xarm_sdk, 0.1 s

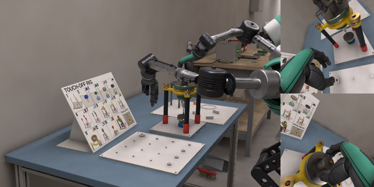R 519 6 251, 5 -6 -100, 94 -33 7, 42, tips 15 18 124, 24 75 126, 7 76 125, -10 42 58, -22 41 53. L 590 205 172, 0 0 -100, -34 94 0, 33, tips 15 -23 124, 24 -71 125, 6 -71 125, -10 -40 66, -21 -39 59. Base. Camera -87 1592 587, 46 -86 -24, -88 -47 1
right.set_servo_cartesian([518.7, 6.2, 250.9, 175.9, 2.3, 70.6])
right.set_gripper_position(375)
right.move_thumb(15.4, 18.2, 124.2)
right.move_index(24.0, 75.1, 125.7)
right.move_middle(6.8, 75.9, 125.4)
right.move_ring(-10.0, 42.3, 58.0)
right.move_little(-22.3, 40.8, 53.2)
left.set_servo_cartesian([590.4, 205.3, 171.7, -179.9, 0.1, -160.3])
left.set_gripper_position(293)
left.move_thumb(15.1, -22.7, 124.4)
left.move_index(23.8, -70.5, 125.0)
left.move_middle(6.0, -70.9, 125.0)
left.move_ring(-9.8, -40.3, 66.0)
left.move_little(-21.1, -38.9, 59.3)
base.move(0.0, 0.0, 0.0)

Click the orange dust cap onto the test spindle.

right.set_servo_cartesian([518.8, 5.9, 251.3, 175.9, 2.3, 70.6])
right.set_gripper_position(511)
right.move_thumb(14.8, 10.0, 124.2)
right.move_index(23.9, 83.2, 125.6)
right.move_middle(6.7, 83.7, 125.3)
right.move_ring(-10.0, 40.4, 64.2)
right.move_little(-21.3, 39.9, 56.9)
left.set_servo_cartesian([590.5, 205.1, 172.2, -179.9, 0.1, -160.3])
left.set_gripper_position(289)
left.move_thumb(15.1, -22.3, 124.5)
left.move_index(23.7, -70.6, 124.9)
left.move_middle(6.2, -70.6, 124.9)
left.move_ring(-9.9, -40.4, 65.7)
left.move_little(-20.9, -39.6, 58.6)
base.move(-0.1, 0.0, 0.0)
